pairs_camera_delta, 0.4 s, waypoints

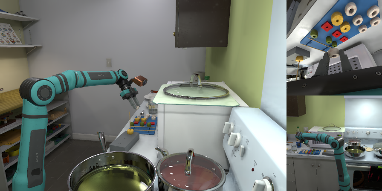R -43 69 1314, 49 85 -20, 63 -19 75, 27. Base. Camera 491, -2 -97 -23

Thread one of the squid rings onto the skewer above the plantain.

position x=-14 y=-22 z=-112 rotation rx=-0.3 ry=-9.7 rz=-2.4 grip=-2 | base forward=+0 left=+0 turn_left=+0.0
